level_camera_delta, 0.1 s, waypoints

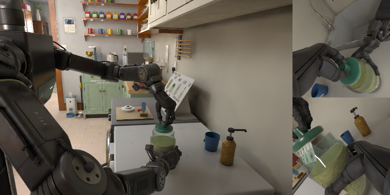R 78 397 677, -22 17 96, 98 0 22, 81, tips 13 -16 100, 18 93 103, 4 90 105, -10 89 102, -24 85 87. L 74 283 684, 0 100 0, -71 0 71, 14, tips 12 -26 104, 21 -51 105, 6 -53 105, -9 -36 47, -18 -35 43. Base. Camera 1324, 1 26 96, 100 -2 0

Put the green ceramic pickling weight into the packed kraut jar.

R499500500500500500499t498507502i500492503m500494501r500495501l500500500 L499528501500500500487t504481493i498511496m499509496r500500500l501501501 B500500500
